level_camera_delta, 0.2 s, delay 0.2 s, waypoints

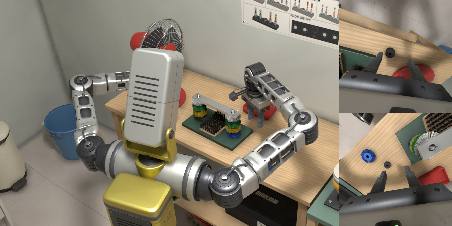R 188 1123 1333, 0 100 -1, -46 1 89, 49. L -157 1193 1494, -1 99 14, -81 -9 57, 68. Base. Camera 1247, -7 62 78, 99 11 0

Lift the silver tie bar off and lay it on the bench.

R393458588500614500500 L480485500520653523500 B500500500
